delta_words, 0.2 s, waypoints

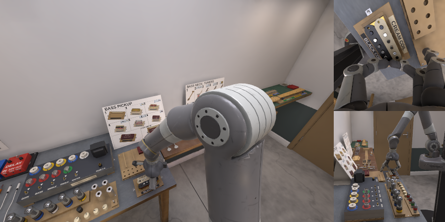R -63 714 364, 2 100 1, 9 -1 100, 0, tips 0 -14 158, 30 95 176, 0 10 160, -30 108 170. Base. Camera 745, 0 58 81, 100 0 0

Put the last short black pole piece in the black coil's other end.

R up 6 away 2 open 7t500496500i500501500m500504500r500501500 B500500499
